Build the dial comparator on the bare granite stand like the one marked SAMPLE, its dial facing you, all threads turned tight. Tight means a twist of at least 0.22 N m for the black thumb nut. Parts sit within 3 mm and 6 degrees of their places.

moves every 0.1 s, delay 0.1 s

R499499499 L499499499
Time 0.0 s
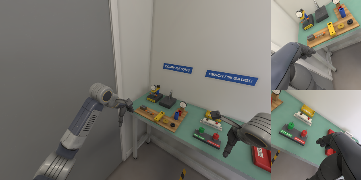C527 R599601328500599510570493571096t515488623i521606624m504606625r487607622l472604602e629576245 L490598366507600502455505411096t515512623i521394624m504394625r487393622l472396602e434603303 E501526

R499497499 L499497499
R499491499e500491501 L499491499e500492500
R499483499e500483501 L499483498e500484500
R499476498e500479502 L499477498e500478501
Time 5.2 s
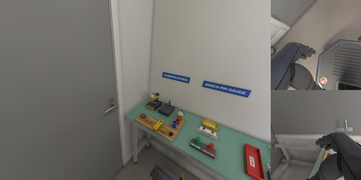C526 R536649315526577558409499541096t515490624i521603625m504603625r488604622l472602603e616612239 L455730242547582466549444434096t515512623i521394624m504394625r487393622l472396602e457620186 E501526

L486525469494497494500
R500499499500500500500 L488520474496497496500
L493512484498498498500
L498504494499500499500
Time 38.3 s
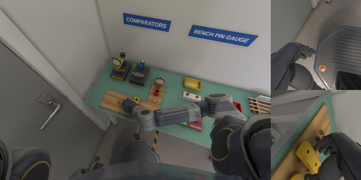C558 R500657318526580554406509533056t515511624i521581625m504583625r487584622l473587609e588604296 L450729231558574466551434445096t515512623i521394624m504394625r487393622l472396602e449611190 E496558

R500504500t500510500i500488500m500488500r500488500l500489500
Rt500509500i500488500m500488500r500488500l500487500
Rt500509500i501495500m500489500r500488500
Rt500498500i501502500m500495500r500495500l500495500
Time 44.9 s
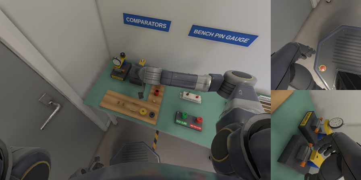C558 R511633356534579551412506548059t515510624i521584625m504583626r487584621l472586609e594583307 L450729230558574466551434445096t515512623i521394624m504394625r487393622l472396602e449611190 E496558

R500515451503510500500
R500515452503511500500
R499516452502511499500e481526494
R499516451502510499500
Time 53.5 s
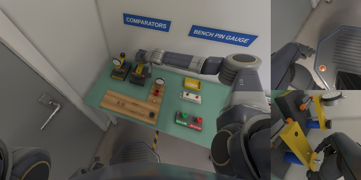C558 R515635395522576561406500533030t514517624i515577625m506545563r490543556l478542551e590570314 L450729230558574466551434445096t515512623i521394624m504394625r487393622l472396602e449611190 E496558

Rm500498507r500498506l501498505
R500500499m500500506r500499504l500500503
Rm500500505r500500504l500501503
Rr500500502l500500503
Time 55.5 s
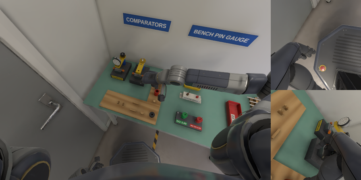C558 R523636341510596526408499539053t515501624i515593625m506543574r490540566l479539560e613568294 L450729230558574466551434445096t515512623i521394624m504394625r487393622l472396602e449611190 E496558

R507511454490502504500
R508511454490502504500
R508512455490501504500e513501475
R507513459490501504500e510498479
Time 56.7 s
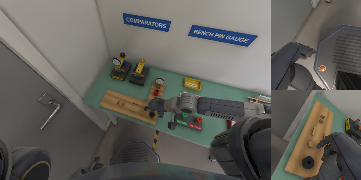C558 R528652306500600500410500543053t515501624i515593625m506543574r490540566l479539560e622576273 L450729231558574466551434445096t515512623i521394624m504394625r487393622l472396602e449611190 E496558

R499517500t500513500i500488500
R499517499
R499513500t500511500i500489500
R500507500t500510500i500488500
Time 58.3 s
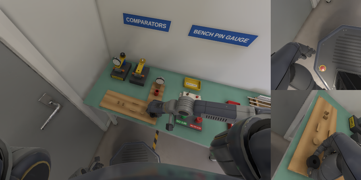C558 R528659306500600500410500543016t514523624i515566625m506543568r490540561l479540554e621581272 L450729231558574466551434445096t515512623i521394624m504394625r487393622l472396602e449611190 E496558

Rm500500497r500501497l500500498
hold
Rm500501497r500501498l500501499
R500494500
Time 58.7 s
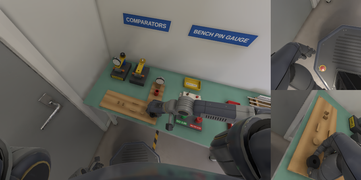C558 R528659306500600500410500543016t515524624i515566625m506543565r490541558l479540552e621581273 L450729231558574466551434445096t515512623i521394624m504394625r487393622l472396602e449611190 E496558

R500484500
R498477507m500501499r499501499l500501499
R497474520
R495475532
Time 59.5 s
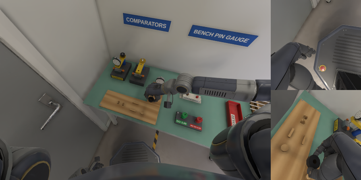C558 R525644325500600500410500544017t515524624i515566625m506545562r490542556l478542551e617566288 L450729230558574466551434445096t515512623i521394624m504394625r487393622l472396602e449611190 E496558

R493483544
R493484544
R494484544e485498518
R494483543500501500500
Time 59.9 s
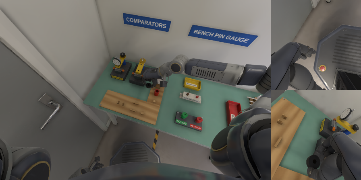C558 R522636347500600500410500544017t515524624i515566625m506545562r490543556l478542551e611563298 L450729231558574466551434445096t515512623i521394624m504394625r487393622l472396602e449611190 E496558

R494483544
R493484544501501500500
R493484543e477499519
R494483543e474496520
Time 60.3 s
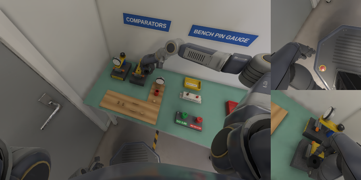C558 R519629367500600499411500545017t515524624i515566625m506545562r490543556l478542551e602564306 L450729230558574466551434445096t515512623i521394624m504394625r487393622l472396602e449611190 E496558

R494483544e470499520
R494485543e467500519
R494487543500501500500e462499519
R496495534
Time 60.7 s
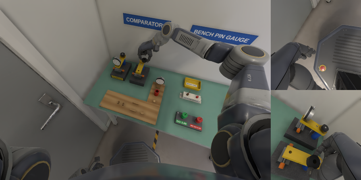C558 R516622387500600499411500545017t515524624i515566625m506545562r490543556l478542551e588563315 L450729230558574466551434445096t515512623i521394624m504394625r487393622l472396602e449611189 E496558

R498509519
R500514508
R501507502
hold
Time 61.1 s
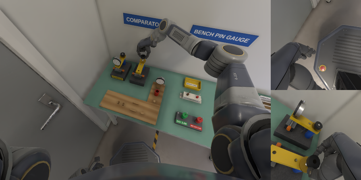C558 R515625395500600499411500545017t515524624i515566625m506545562r490543556l478542551e578566319 L450729230558574466551434445096t515512623i521394624m504394625r487393622l472396602e449611189 E496558

hold
hold
R499501499
R499503499501500500500
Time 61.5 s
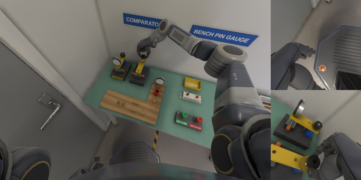C558 R515625395500600500411500546017t515524624i515566625m506545562r490543556l478542551e578566319 L450729230558574466551434445096t515512623i521394624m504394625r487393622l472396602e449611189 E496558

R499506499
R500507499
R500507499
R500506499
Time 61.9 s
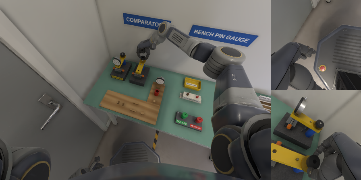C558 R515628395500600500411500546017t515524624i515566625m506545562r490543556l478542551e577568319 L450729230558574466551434445096t515512623i521394624m504394625r487393622l472396602e449611189 E496558

R500504499
hold
Rt500512498i502487497
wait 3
Rt500506499i501493499
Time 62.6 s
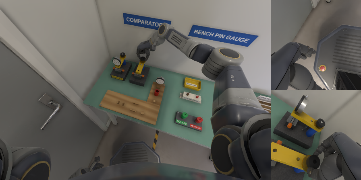C558 R515629395500600500411500546018t515523624i515567626m506545562r490543556l478542551e577569319 L450729230558574466551434445096t515512623i521394624m504394625r487393622l472396602e449611190 E496558

Rt500500499i500499500
Rt500498500i500501500
Rt500497500i500503500
Rt500496500i500504499
Rt500493500i500509499m500499503r500499502l500499501
Ri500509500m500499506r500497503l501497503
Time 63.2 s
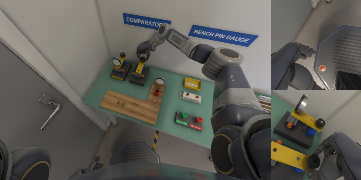C558 R515630395500600500411500546023t514520624i515570625m506545562r490543556l478542551e577569319 L450729230558574466551434445096t515512623i521394624m504394625r487393622l472396602e449611189 E496558

Rt500497500r500498506l501498505
Rm500500506r500499504
Rm500500506r500500503l500500502
R503498497r500500502l500500502
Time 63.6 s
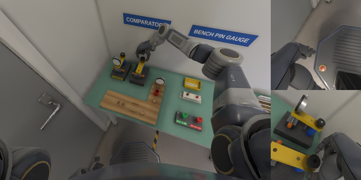C558 R515630395500600500411500546031t514515624i515578626m506544570r490540561l479539556e577569319 L450729230558574466551434445096t515512623i521394624m504394625r487393622l472396602e449611189 E496558

R509497494r500500502
R515498496m500500501r500500502
R518499504r500500502l501500502
R519500505r500500502e503500498
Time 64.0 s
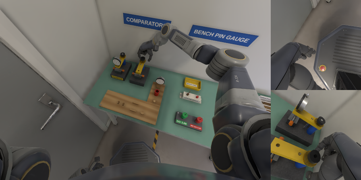C558 R519629394500600500411500545033t514515624i515582626m506544574r490540564l478539557e581569318 L450729230558574466551434445096t515512623i521394624m504394625r487393622l472396602e449611189 E496558

R521500497i500494499r500500502e512498496
R518500488i501492499l500500501e520499491
R510500480i502488500e522499489
R498500476i503488500e516499492
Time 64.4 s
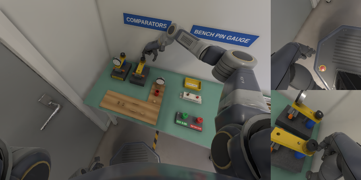C558 R527629393500600501412499547034t514515624i513584625m506544574r490540566l479539559e585568315 L450729230558574466551434445096t515512623i521394624m504394625r487393622l472396602e449611189 E496558

R485500476i503491500e507499496
R478500487i502498500e496499502
R477501501i501502500
R483501512i500506501
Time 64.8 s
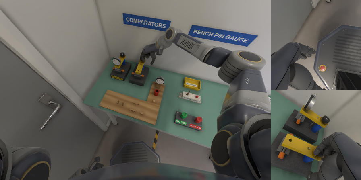C558 R521629388500600501411500546027t514515624i516570624m506544574r490540566l479539559e589568315 L450729231558574466551434445096t515512623i521394624m504394625r487393622l472396602e449611190 E496558

R492500518i499508501
R504499520i498510501
R516500518i498507500
R521500508i497502500
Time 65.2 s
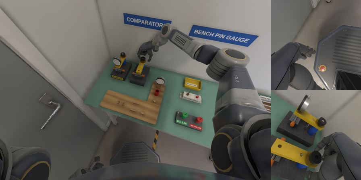C558 R519629394500600500411500545032t514516624i516582626m506544574r490540566l479539559e581569318 L450729231558574466551434445096t515512623i521394624m504394625r487393622l472396602e450611190 E496558

R523500497i498498500
R519500488i499494500e520498492
R511500480i501490500
R499499476i503487500
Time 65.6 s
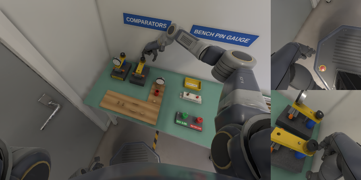C558 R527629393500600501412499547036t514515624i512589625m506544574r490540566l479539559e585569315 L450729230558574466551434445096t515512623i521394624m504394625r487393622l472396602e449611189 E496558

R485500475i503487500
R475501482i502494500
R476501498i501501501
R481501510i501504501
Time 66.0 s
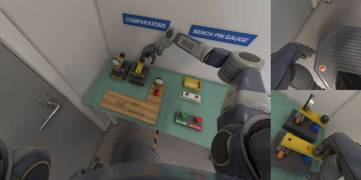C558 R521629388500600501411500546026t514515624i515569624m506544574r490540566l479539559e589568315 L450729231558574466551434445096t515512623i521394624m504394625r487393622l472396602e449611190 E496558

R491501519i500509501
R503501521i499511501
R516501520i498511501e490498504
R522501510i498503500
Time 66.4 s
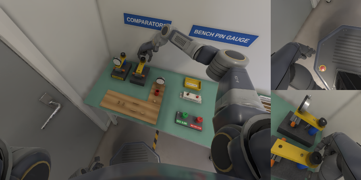C558 R518629393500600500411500545031t514516624i517578626m506544574r490540566l479539559e581569318 L450729231558574466551434445096t515512623i521394624m504394625r487393622l472396602e450611190 E496558

R524499498i498499500
R519499487i498495500
R511499479i500490500
R499499476i503487500
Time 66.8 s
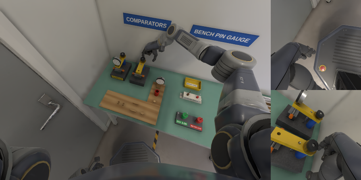C558 R527630393500600501412499547036t514515624i512589625m506544574r490540566l479539559e585569315 L450728230558574466551434445096t515512623i521394624m504394625r487393622l472396602e449611189 E496558

R485500475i503486500
R475500483
R476500499i501501500e484498509
R481501510i501505500e480497510
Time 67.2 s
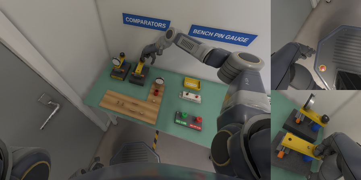C558 R522629388500600501411500546027t515515624i515570625m506544574r490540566l479539559e589569314 L449728230558574466551434445096t515512623i521394624m504394625r487393622l472396602e448611190 E496558

R491501519i500509501
R503501521i499511501
R516501519i498510501
R522500509i498503500
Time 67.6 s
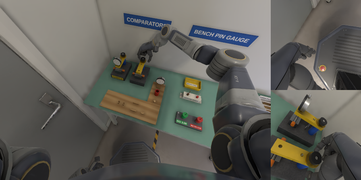C558 R519630394500600500411500545032t514516624i517581625m506544574r490540566l479539559e581569318 L450729231558574466551434445096t515512623i521394624m504394625r487393622l472396602e450611190 E496558

R523499498i498499500
R519499488i498495500
R511500480i500490500
R500500476i503487501e518497492
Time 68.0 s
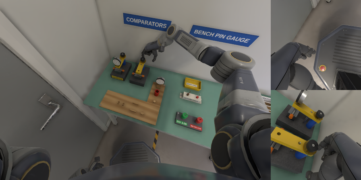C558 R527630393500600501412500547036t514515624i512589625m506544574r490540566l479539559e585570315 L450729230558574466551434445096t515512623i521394624m504394625r487393622l472396602e449611189 E496558

R486500475i503486500
R474501480i503491500
R475500497
R480501510i501504501
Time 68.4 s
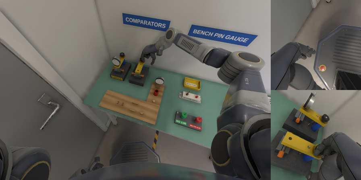C558 R521630388500600501411500546026t514515624i516569624m506544574r490540566l479539559e589568315 L449729230558574466551434445096t515512623i521394624m504394625r487393622l472396602e449611190 E496558

R490501519i499509501
R503501522i498512501
R516501520i498511501
R523501510i498505500
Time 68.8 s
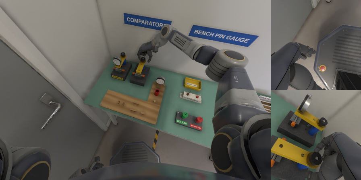C558 R518630393500600500411500545030t514516624i517577625m506544574r490540566l479539559e581570318 L450729231558574466551434445096t515512623i521394624m504394625r487393622l472396602e450611190 E496558

R525500498i498499500e514498495
R519499487i498496500e521497492
R511499480i500489500
R501499477i502482501
